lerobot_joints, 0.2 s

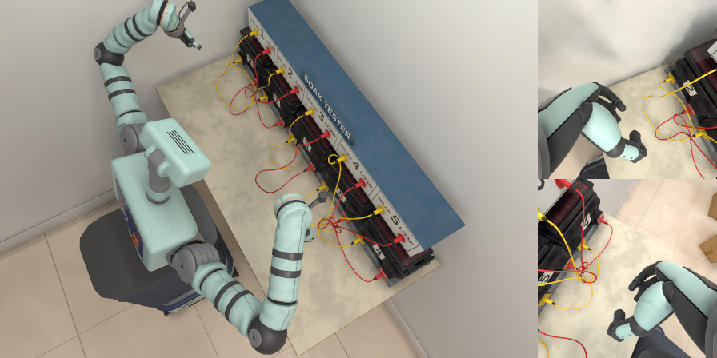R joints 156 96 -93 112 -117 141 -80, 439 -282 315, 33 52 -79, -9 -81 -58, 22, tips 14 15 90, 13 64 92, 5 36 62. L joints 156 111 -93 107 -141 154 -107, 436 411 318, 45 -46 -76, 11 -82 56, 22, tips 13 -15 91, 13 -64 91, 6 -36 62. Torso joints 109. Base. Camera 207 -456 1265, 20 32 -93, 87 -49 2
{"right_j1.pos": 156.1, "right_j2.pos": 96.4, "right_j3.pos": -92.9, "right_j4.pos": 111.8, "right_j5.pos": -116.8, "right_j6.pos": 141.3, "right_j7.pos": -80.3, "right_grip.pos": 28, "right_thumb_x.pos": 13.6, "right_thumb_y.pos": 15.1, "right_thumb_z.pos": 90.4, "right_index_x.pos": 13.4, "right_index_y.pos": 63.7, "right_index_z.pos": 91.7, "right_middle_x.pos": 4.8, "right_middle_y.pos": 36.1, "right_middle_z.pos": 61.7, "left_j1.pos": 156.3, "left_j2.pos": 111.3, "left_j3.pos": -93.0, "left_j4.pos": 106.7, "left_j5.pos": -141.3, "left_j6.pos": 153.7, "left_j7.pos": -107.4, "left_grip.pos": 28, "left_thumb_x.pos": 13.2, "left_thumb_y.pos": -15.2, "left_thumb_z.pos": 90.7, "left_index_x.pos": 13.4, "left_index_y.pos": -64.1, "left_index_z.pos": 91.2, "left_middle_x.pos": 5.7, "left_middle_y.pos": -36.2, "left_middle_z.pos": 61.7, "t1.pos": 109.4, "forward.pos": 0.0, "left.pos": 0.0, "turn_left.pos": 0.0}

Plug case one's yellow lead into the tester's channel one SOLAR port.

{"done": true}
